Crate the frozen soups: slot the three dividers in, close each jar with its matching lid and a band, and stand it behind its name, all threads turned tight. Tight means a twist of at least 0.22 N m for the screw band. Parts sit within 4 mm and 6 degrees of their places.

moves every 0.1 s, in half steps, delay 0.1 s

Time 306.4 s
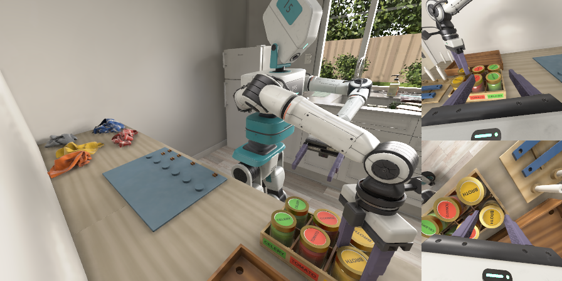C525 R575616318500600499497499400068e534528377 L576596379434527430427499569099e672551474

hold
R500500500500500500493
hold
R500500500500500500504
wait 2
R500496500
R501492502
R502492506
R503494507
R502498506
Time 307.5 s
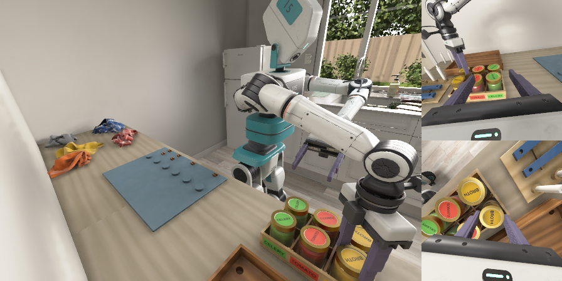C525 R575616319500600500497500400068e533527377 L576596379434527430427499569099e672551474

R501502502500500500510
R501504502
hold
hold
hold
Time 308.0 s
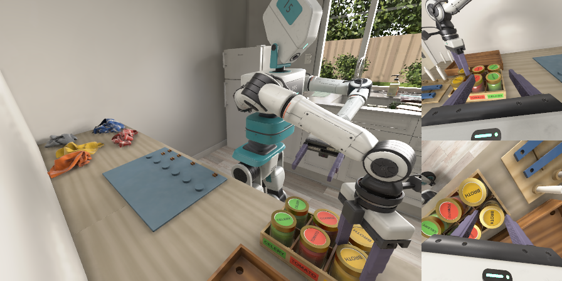C525 R575616319500600500497500400078e533527377 L576596379434527430427499569099e672551474

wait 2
R500482500 L508496510
R497460503 L519492521
R488434518 L527488530
R475418536502500499540 L531486535
R464420555502500499540e423460528 L532484537
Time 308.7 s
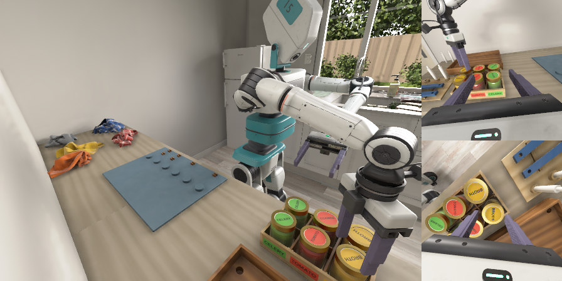C525 R573606322500600500497500400078e526519380 L581594384434527430427499569099e678548480

R459436565500500500540 L531486535
R467456552500500500540 L524490529
R479472534503500501540 L519492521
R489488515503500503521 L511496511
R497498503
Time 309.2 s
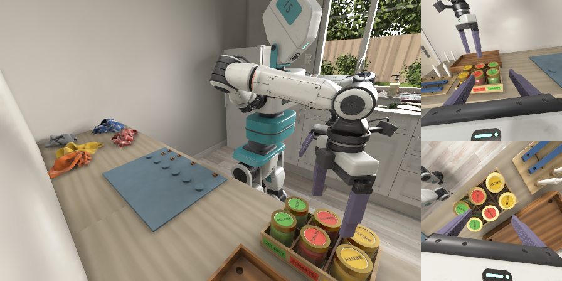C525 R565592335501600500497500400118e511515386 L588591392434527430427499569099e684545487

hold
hold
hold
hold
hold
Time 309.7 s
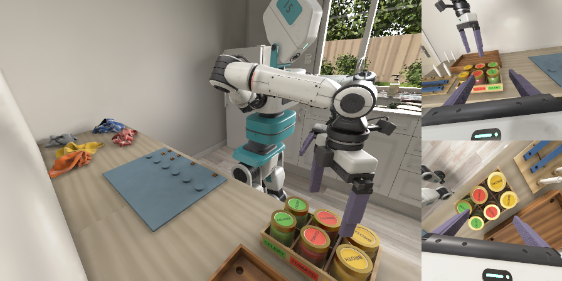C525 R565592335500600500497500400128e512515386 L588591392434527430427499569099e684545487

hold
hold
hold
hold
hold
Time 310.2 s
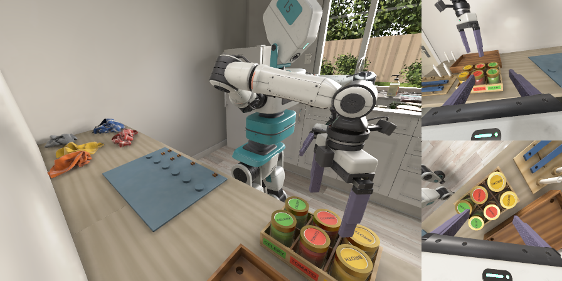C525 R565592335500600500497500400128e512515386 L588591392434527430427499569099e684545487

done
